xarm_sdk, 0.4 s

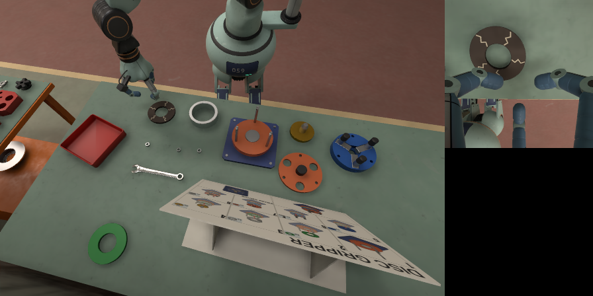R 301 -350 72, 0 1 -100, -67 -74 -1, 45, tips 0 -30 133, 26 15 133, -26 16 133. Base. Camera 817 -82 614, -48 -1 -88, 1 100 -2
arm.set_servo_cartesian([301.2, -349.5, 71.8, -179.5, 0.2, -42.3])
arm.set_gripper_position(268)
arm.move_thumb(0.0, -30.4, 132.7)
arm.move_index(26.3, 15.1, 132.6)
arm.move_middle(-26.3, 15.6, 132.7)
base.move(0.0, 0.0, 0.0)

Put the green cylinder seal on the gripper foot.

arm.set_servo_cartesian([301.3, -349.6, 71.3, -179.5, 0.3, -42.4])
arm.set_gripper_position(271)
arm.move_thumb(0.0, -30.3, 132.7)
arm.move_index(26.5, 14.9, 132.5)
arm.move_middle(-26.8, 15.7, 132.9)
base.move(2.5, -3.4, 0.0)
